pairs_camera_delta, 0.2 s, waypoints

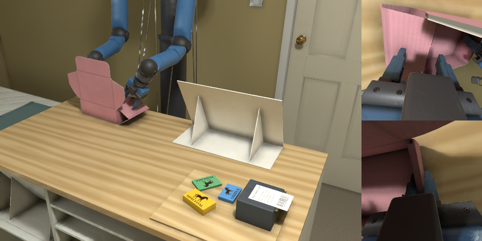R -454 -93 1788, -15 96 23, -84 -25 49, 13. L -239 -86 1649, -46 63 62, -71 -69 18, 61. Base. Camera 737, 0 -90 -44

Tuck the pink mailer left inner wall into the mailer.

R: position x=+0 y=+1 z=-1 rotation rx=-0.2 ry=-0.4 rz=-0.6 grip=-13 | L: position x=+10 y=-12 z=-13 rotation rx=+0.1 ry=+0.0 rz=+0.1 grip=-40 | base forward=+0 left=+0 turn_left=+0.0
